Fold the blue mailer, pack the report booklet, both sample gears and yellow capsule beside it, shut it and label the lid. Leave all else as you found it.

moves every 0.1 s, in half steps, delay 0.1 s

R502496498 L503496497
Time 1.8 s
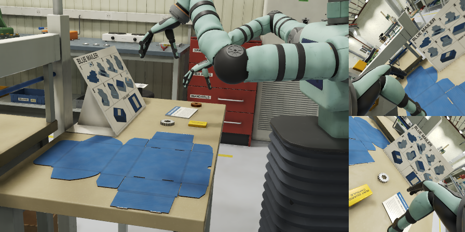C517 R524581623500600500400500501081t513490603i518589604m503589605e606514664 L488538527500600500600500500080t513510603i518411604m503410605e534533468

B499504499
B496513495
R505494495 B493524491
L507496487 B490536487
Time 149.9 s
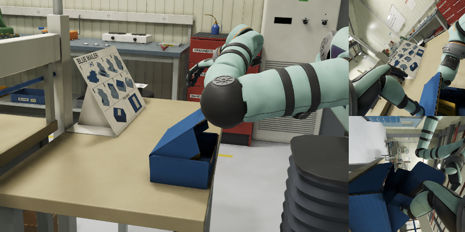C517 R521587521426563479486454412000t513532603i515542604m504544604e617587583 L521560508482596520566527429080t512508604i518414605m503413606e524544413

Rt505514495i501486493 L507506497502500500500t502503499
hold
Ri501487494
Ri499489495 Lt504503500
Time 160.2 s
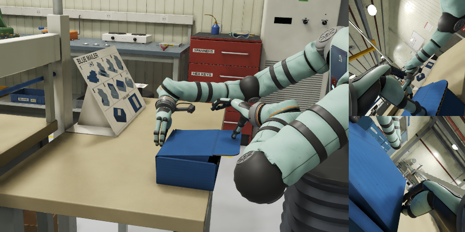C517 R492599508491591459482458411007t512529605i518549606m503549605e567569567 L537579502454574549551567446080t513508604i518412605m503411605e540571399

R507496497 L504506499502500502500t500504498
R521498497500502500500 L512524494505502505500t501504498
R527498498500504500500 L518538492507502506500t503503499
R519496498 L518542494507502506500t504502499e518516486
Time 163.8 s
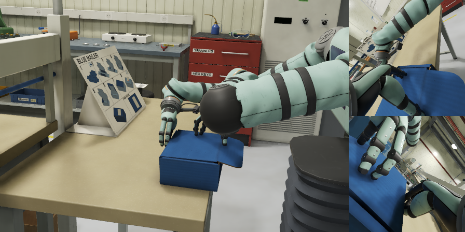C517 R496599508491591459480458412007t512529605i517549606m503549605e571571570 L529593506499600501567501426080t512512603i518412605m503408604e524546416

L504502499m502507502
Lm502508502
hold
L504504499m502509502
R500496500
R490496500 L493506503m502510502
R477496503 L478506505
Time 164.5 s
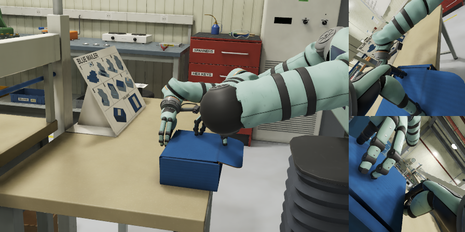C517 R495599508491591459480458412007t512529605i517549606m503549605e570570570 L528593506499600501567502426080t512511603i518412605m504410605e524546416

R468496505500498500500 L470506505m501508502
R466498505 L464506504497498497500
R465500502 L460508503t500498501m497499502
R466498505 L462508504500498500500m497495502
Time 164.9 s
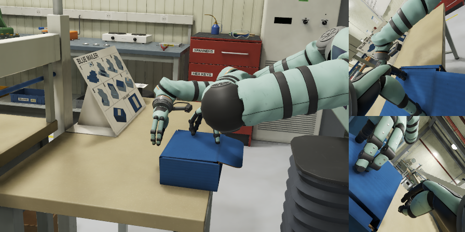C517 R488599509492590458481457412007t512529605i517549606m503549605e563566564 L521592508499600501567501426080t513512603i518412605m507421606e524545417

R479498503 L478496499508496508500m496491501
L499482494520494519500m497489500
L514472491529494527500m498493499
R504494499 L523468491530494529500m500497499
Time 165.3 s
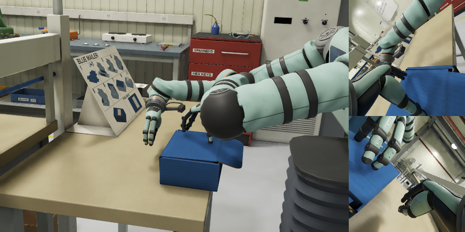C517 R484599510491591459481458411007t512529605i517549606m503549605e561565562 L519590508487598514568519430080t513511603i518412605m503412606e525549412

L529472490532496532500m500499499
L530478486532498532500
L530482484532500532500t500501500e528544465
L530482486532500532500
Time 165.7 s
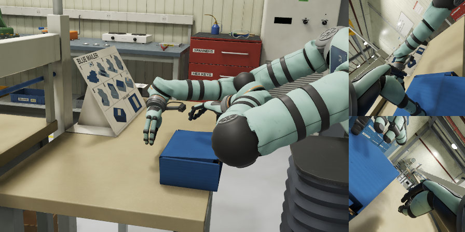C517 R485599510491591459481458411007t512529605i517549606m503549605e561565562 L524585506465587535561549438080t513510603i518412605m503411605e531559405

L534488487532500530500
L534496485530500529500
L525498489520500521500t501501500
hold
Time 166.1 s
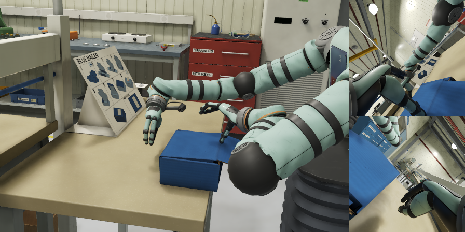C517 R485599510491591459481458411007t512529605i517549606m503549605e561564562 L530583503450571550550571450080t512510603i518412605m503411605e538569399

L504498501503500503500
hold
hold
R522474532505526489500t500499500i500501500m500501500
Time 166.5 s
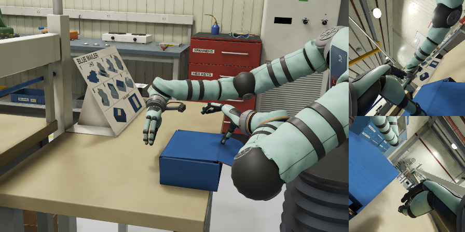C517 R484599510491591459481458411007t512529605i517549606m503549605e561564562 L530583504449570551549572451080t512511603i518412605m503411605e538569399

R540454560507552479500t500498500i500502500m500503500
R553452563504562474500t500492500i500508500m500508500
R555456554500564471500t500498500i500502500m500502500
R556468535492564472500t500494500i500506500m500506501
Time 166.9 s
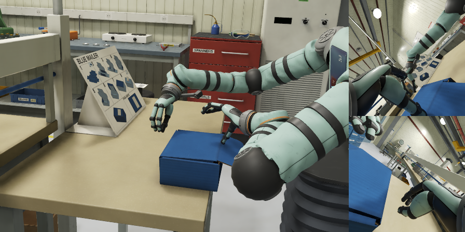C517 R494590523492594467438469428017t512525605i517554606m503554605e577562585 L530583504449569551549572451080t513511603i518412605m503411605e538569399

R555480519486566472500t500498500i500501500m500501500
R557486511484566472500t500493500i500507500m500507500e554488543
R557488509484564472500t500499500i500501500m500501500e549500530 Lt499500500
R559488511486564472500t500494500i500506500m500506500e541506520
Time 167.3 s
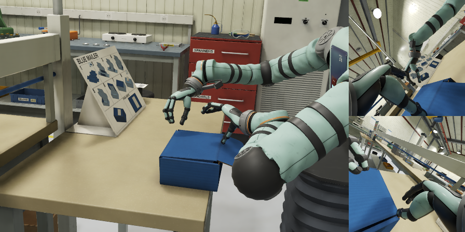C517 R507587526493592460406480471025t512521605i517558606m503559605e589559596 L530583504449569551549572451080t514511603i518412605m503411605e538569399

R557488511486566472500t500499500i500501500m500501500
R554494506485562474500t500493500i500507500m500506500 Lt499500500
R549506499488554479500t501489500i500510500m500510500
R537520492493534486500t501484500i500515500m500515500
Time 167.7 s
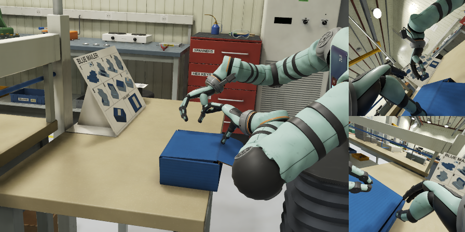C517 R518586528490589455402498518036t512515605i517564606m503564605e596562598 L530583504449569551549572451080t513511603i518412605m503411605e538569399

R522530486t500482500i500517500m500518500 Lt499500500
R509520488t500484500i500515500m500516500
Ri500510499
hold
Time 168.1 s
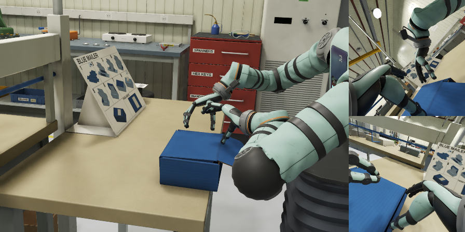C517 R521590526489588454403500523075t513495605i518583606m503583606e597566596 L530583504449569551549572451080t513511603i518412605m503411605e538569399

hold
R502506500500502498500
R502514502
R502516502500502498500
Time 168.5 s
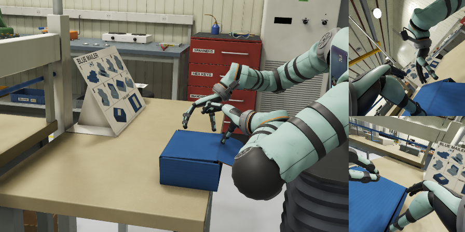C517 R521592526490588454403501524078t513494605i518584605m503585606e597566596 L530583504449569551549572451080t513511603i518412605m503411605e538569399

R504514501
R502508500500502500500
R500504500
R487504501500500500500t497501500
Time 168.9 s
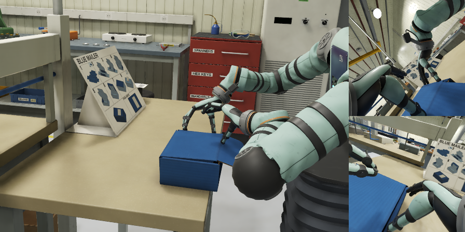C517 R521594527490588454403502525079t515493605i518585605m503585606e598567596 L530583504449569551549572451080t512510603i518412605m503411605e538569399

R473504502
R464502504500498500500t497503500 Lt501500500
R462502504i500499501 Lt501500500
R464500504t498506501 L500496498
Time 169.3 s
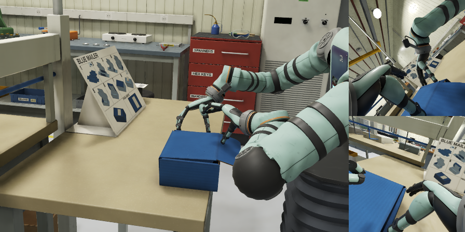C517 R514594528491588454403503524081t513491603i518585605m503585606e594566594 L530583504449569551549572451080t513510603i518412605m503411605e538569399

R469498503502498502500i500499500
R482498500
R496496499t501500501
Ri500501500
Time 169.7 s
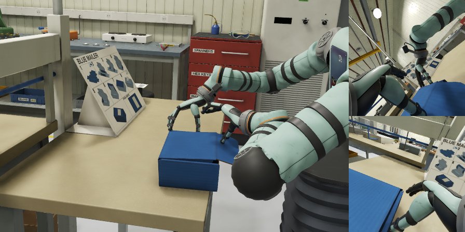C517 R509595529491588454403502523076t511496604i518583605m503585605e591566593 L530583504449569551549572451080t513510603i518412605m503411605e538569399

hold
R500496502t501502500i500497500m500498500 L505498497498500498500
R488486518502494502500t501504500i500495500m500496500 L527502490489494487500e506512512
R474476533505486507500t501506500i500494500m500493500 L549508484477490474500e517532526
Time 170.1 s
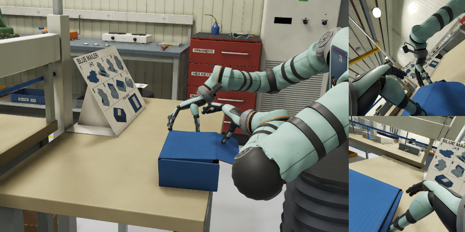C517 R508594530491588454402501521072t512497605i518581606m503583605e591565594 L532584503451573547553568449080t513510603i518412605m503411605e539570400

R465478529511468517500t500510500i500491500m500489500 L554512488470492469500e521538535
R457484517517450524500t500510500i500489500m500488500 L547516492472496471500e520536537
R452488512518444529500t500510500i500489500m500488500 L531524497480498479500e517526526
R451490507518442529500t500509500i500490500m500488500 L515528499489498487500e511514513
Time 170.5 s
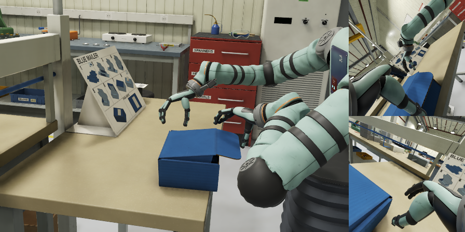C517 R499591536491592461402485487050t512508605i518570606m503570606e588559595 L543589501467589530567545441080t513510603i518412605m503410605e543578407

R454490506518442529500t500509500i500489500m500488500 L502528498493498494500e504504501
R456492502518442531500t500509500i500489500m500494500 L496526499497500497500
R458498488516440530500t500510500i500491500m500494500 L487516501
R458506470512438527500t500511500i500493500m500492500 L479504501
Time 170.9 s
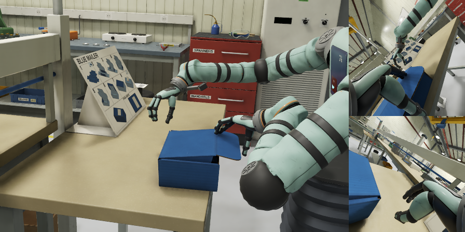C517 R488590536487594468423470444028t512518605i518557606m503560606e579558590 L542594501469591527568541440080t513510603i518412605m503410605e544578407

R459514446507434524500t500512500i500493500m500492500 L475498501
R463520428501434523500t500505500i500494500 L475498501
R472520424498440520500t500504499i500497499m500497499 L475498501
R482518426499448514500t501506498i500494498m500496499 L475498501e483478494
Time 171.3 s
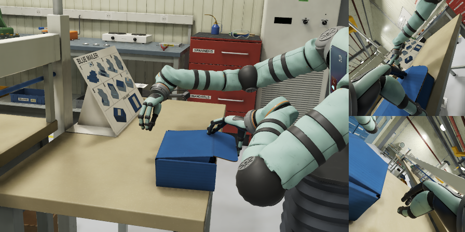C517 R480594522488592462464460416012t513527605i518550606m503552605e563561569 L536594501469591527568541440080t514511603i518411604m503410605e541575405

R498516436500464508500t500502500i500499500m500497500 L477498501t498499500
R510512447499476504500t501506498i500496499m500498499 L479498503i500499499
R515510452500480502500t501512496i500492498m500497499 L487496503
R516508456500482500500t500499500i500501500m500499500
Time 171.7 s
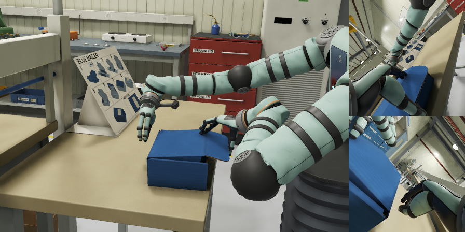C517 R481598509493591458487458410001t513534603i518546604m503549604e555558555 L531594502469591527568541440080t513511603i517412605m503410605e539572405

R512504474500490500500m500500501 Li501497499
R506500491m500501501
hold
Li500498499
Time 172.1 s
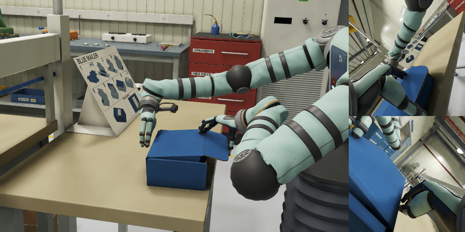C517 R482599505495591458491458410006t513530604i518549605m503549605e554557552 L531594502469591527569541440080t513511603i518410604m503410605e539572405

Lt498498500i500499500
Li499500500
R509496496 L503494503490500490500
R519496490 L506488508474498469500i500501500e478480544
R521498490500498500500 L503482515465500457500t500499500e466466560
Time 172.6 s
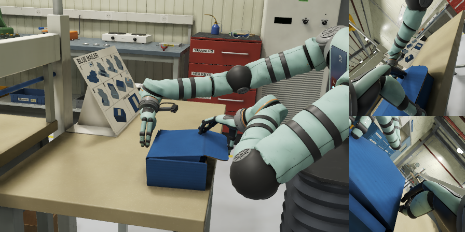C517 R483599505495591458491458410007t513530604i518549605m503549605e556559554 L532594502475594522571533438080t512509603i517410604m503410605e537571409

R513496497 L492480519463502457500t501500500e463454563
L484478515477500476500t501501500m501501500e475464539
L480480506503500505500
R505496497 L486484499525500526500
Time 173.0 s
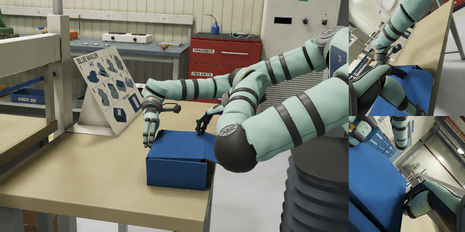C517 R484599504496591458491458410007t513530604i518549605m503549605e557560555 L529590505497600502576504435080t512510603i518411604m503410605e532565416

L498486491536500541500t500501500
L507488487540500548500
L515494487542500549500e535536444
L517504488541500546500e536530449
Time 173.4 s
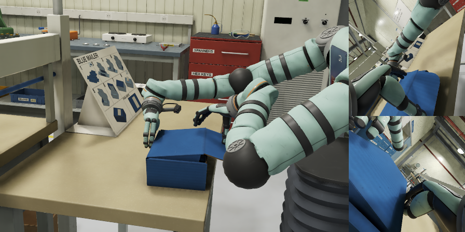C517 R484599504496591458491458410006t513530604i517549605m503549605e557560555 L528588504468590528569543441080t513511603i518411604m504411605e539573406

L517514488537500543500e537528455
Ri500501501 L515524489527500533500t500499500e532522468
L509534496513502515500t500498500e520514484
L504540499t501499500e512510494
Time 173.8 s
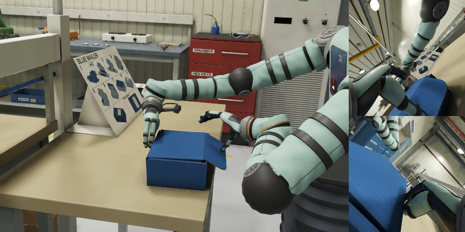C517 R484599504496591458491458410007t513530604i518549605m503549605e557560555 L530591502446570546553571454080t512510603i518411604m504411605e545578399

L502542500e509510498
L500534500e506508499
Ri500499499 Le502502500
L502504500502500502500t499500500
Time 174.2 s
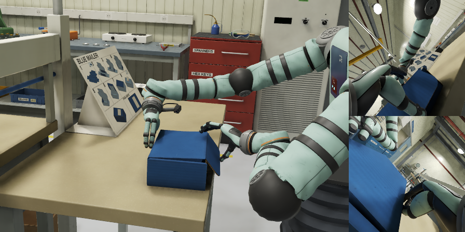C517 R484599504496591458491458410007t513530604i518550606m503549605e556560555 L530598502446570547553571454080t514510603i518411604m504411605e547579399

Lt499500500
Lt499497501i500502500m500503500
Lt499496501i500503501
Lt500501500m500501500
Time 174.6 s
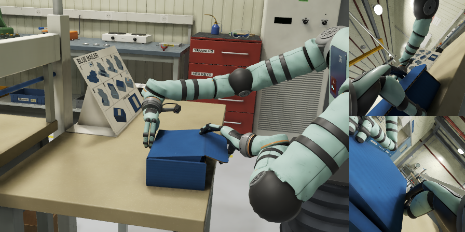C517 R484599504496591458491458410007t513530604i517549605m503549605e557560555 L530599502445569547552572455080t513509603i518411604m504411605e547580399

R504496499 L502498500m500499500
R506496499i500501501 Li500502501
Lt500503500i500501501m499498501
Lt500501500i500501500m500499500
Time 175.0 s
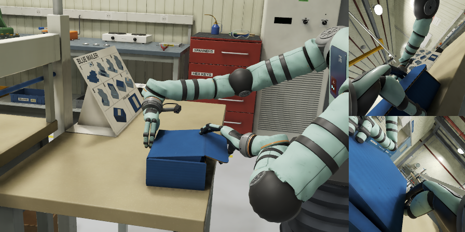C517 R485599504496591458491458410007t513530604i517549605m503549605e557561556 L530599502445569547552572455080t513510603i518411604m504411605e547580399

Ri501500500 Li499500500
L502498502m500501500
Li500501500
L503492505492500492500t499498501
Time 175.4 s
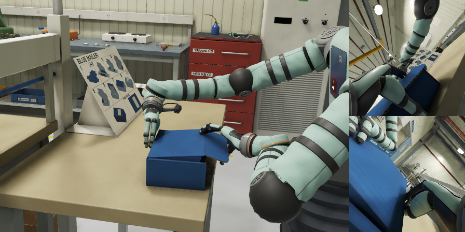C517 R485599504496591458491458410007t513530604i518549606m503549605e557561555 L530599502445569547552572455080t513512603i517410604m504410605e547580399

L506486508481498477500t499498501
L510480510473498467500i501502501e481490530
L509478512469500464500t499497501i501503501e477486538
Ri500500499 L506478512469502464500i501505501e476486544
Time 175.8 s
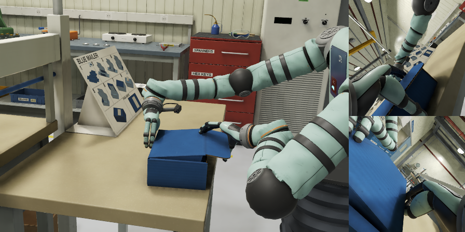C517 R485599504496591458491458410007t513530604i518549606m503549605e557560555 L532596504458584535564555447080t513511603i517410604m503409605e544578405

L502476511469502464500i501506501m501502500e475484548
L500480508476502472500i501507502
L501488504i501508502
Ri500501501 Li501509503
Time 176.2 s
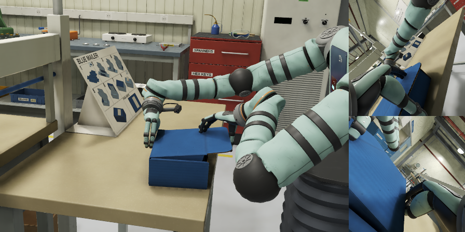C517 R485599504496591458491458410006t513530604i518548604m503549605e557561555 L532593505478596519573529439080t513511603i517413604m503410605e541576412

Lt499497501i501509503
Ri500501501 Li501510502
L506500499i500511502m500499500
L513502499t499497501
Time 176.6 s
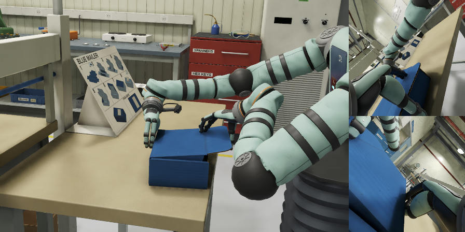C517 R485599504496591458491458410007t513530604i518549605m503549605e557561555 L532593505478596519573529438080t513511603i518416605m504411605e541577412

L513500499497500495500i500510502
L508498500494498492500i500508502
L502496500492496492500t500501500
L500494500492496492500i500503500
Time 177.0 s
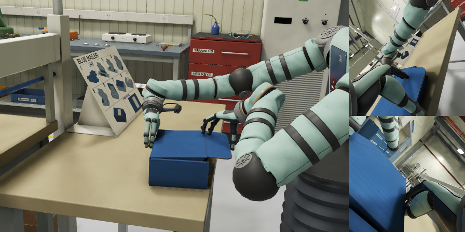C517 R485599504496591458491458410007t513530604i518549605m503549605e557561555 L534593505481597516575524438079t512508604i518424607m504410605e542578415

L502496500494498492500t500502499i500499499
Li500496499
L502498498i500495499
Li500495499
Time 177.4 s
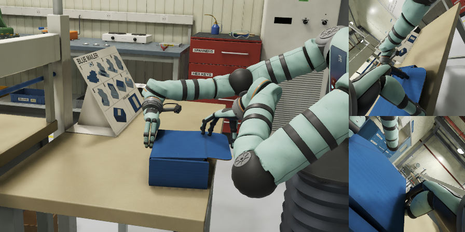C517 R485599504496591458491458410007t513530604i518549605m503549605e557561555 L534593505485598512577519439080t512510603i518423607m504410605e542578416

hold
Li500493499
Li500492498
hold
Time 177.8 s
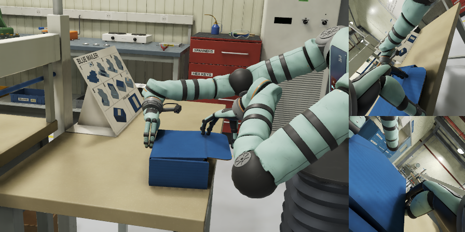C517 R485599504496591458491458410007t513530604i518549605m503549605e557561555 L534593505485598512577519439080t512511603i518416606m504410605e542578416

Li500497499
hold
hold
hold
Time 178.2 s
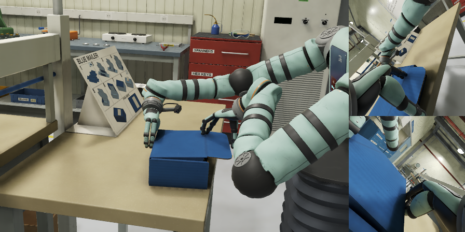C517 R485599504496591458491458410007t513530604i518549605m503549605e557561555 L534593505485598512577519439080t512510603i518412605m504410605e542578416

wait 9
Ri500500499
hold
hold
L502504502511496515500
Ri500501501 L501508506522496530500
L498506502523498532500e505500470
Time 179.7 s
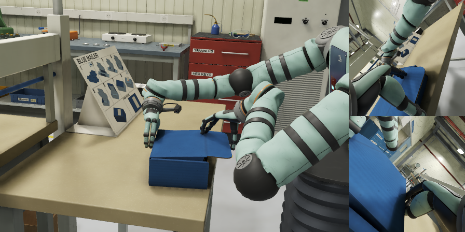C517 R485599504496591458491458410007t513530604i518549605m503549605e557561555 L533594506474595519575532442080t512511603i518411604m504410605e543579414

L493502496522498528500
L489498495526500531500
L489492495525500532500
L487482495520500527500
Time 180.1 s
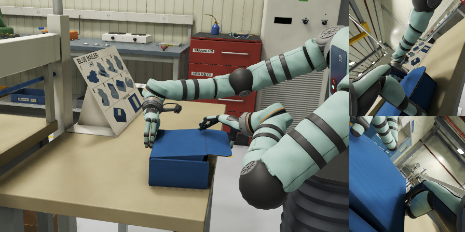C517 R485599504496591458491458410007t513530604i518549605m503549605e557560555 L531593506454581535565558451080t514511603i518411604m504410605e545579407

L482476496514500520500e487484485
L480474498511500515500
L478472497508500510500t497498501
L478470499505500507500
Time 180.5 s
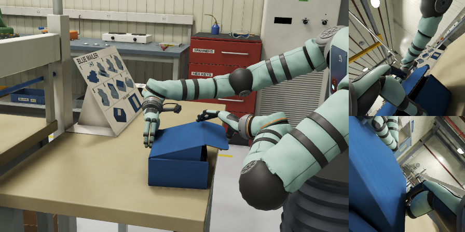C517 R485599504496591458491458410007t513530604i517549605m503549605e557560555 L527588505445572542557569457080t514512602i518411604m504410605e543577405

Rt500500501 L475472501505502507500
L471478500t497496501
L467484501t497496501e479472495
L465490500t497496501e481472496
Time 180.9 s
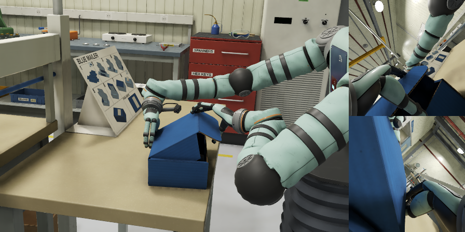C517 R485599504496591458491458410007t512529605i517549605m503549605e557560555 L521583505443569544555572458080t513511603i518410604m504410605e540573404

L465496500e485478494
L475500501500500500500e488484497
Rt501501499i501500500 Lt497496500i499506502
Li499508503
